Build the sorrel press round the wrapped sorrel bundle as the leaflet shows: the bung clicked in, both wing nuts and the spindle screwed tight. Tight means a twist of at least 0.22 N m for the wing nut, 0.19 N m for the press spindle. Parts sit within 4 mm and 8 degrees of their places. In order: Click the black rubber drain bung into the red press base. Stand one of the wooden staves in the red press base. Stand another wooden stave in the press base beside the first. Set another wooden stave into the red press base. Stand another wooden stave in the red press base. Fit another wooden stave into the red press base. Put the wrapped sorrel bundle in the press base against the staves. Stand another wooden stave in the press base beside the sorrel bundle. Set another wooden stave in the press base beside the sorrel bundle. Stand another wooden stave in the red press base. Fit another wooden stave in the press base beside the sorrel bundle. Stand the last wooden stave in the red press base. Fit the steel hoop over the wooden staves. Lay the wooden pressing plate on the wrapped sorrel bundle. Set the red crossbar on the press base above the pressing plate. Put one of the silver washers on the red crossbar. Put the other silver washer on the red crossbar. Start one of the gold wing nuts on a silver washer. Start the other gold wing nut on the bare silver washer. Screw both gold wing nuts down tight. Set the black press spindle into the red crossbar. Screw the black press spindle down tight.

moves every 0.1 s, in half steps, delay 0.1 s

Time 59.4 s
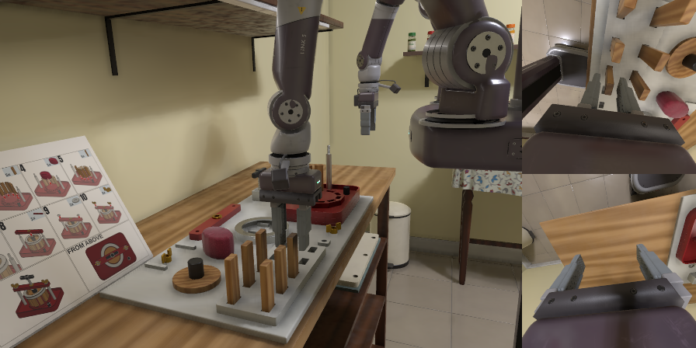C514 R587551588501600500460500408094e602437552 L513573413500600499408500539032e530448415

L501500498500500500468
hold
hold
L503498499
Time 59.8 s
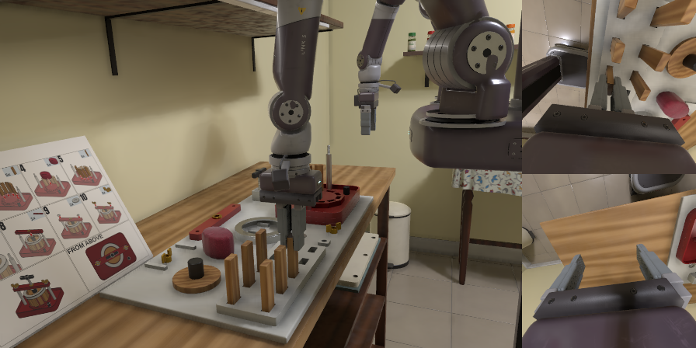C514 R587551589501600500460500408094e602437552 L513573413500600499408500539011e530448415

L503494499
L503478499
L501460503
L497462516500494500500
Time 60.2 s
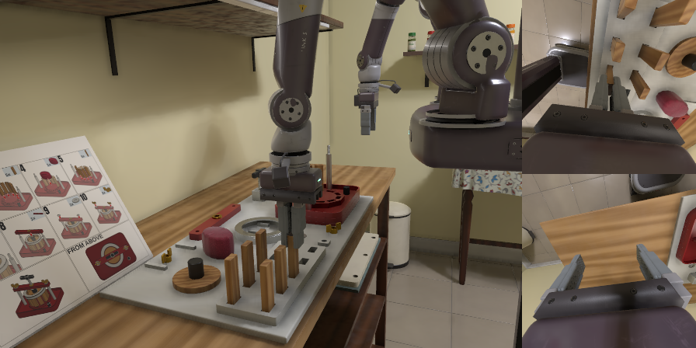C514 R587551588501600500460500408094e602437552 L513571413500600499408500539011e532446415

L491474535500488500500
L483482560502478501500
L477484583502470501500
L478488598503466499500
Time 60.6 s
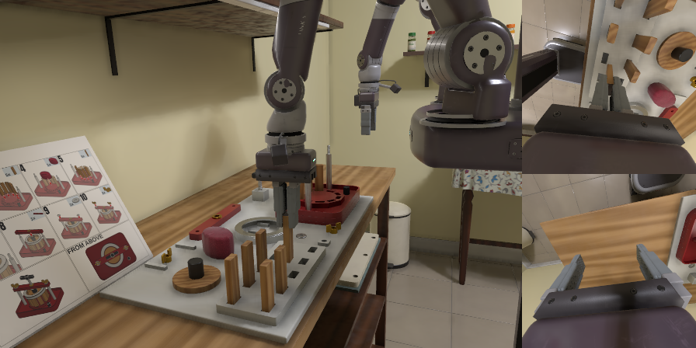C514 R587551588501600500460500408094e602437552 L510565421499600499405500530011e535442421

L479490603504464499500
L480492605504462501500
L485492604502462501500
L488490606503462499500
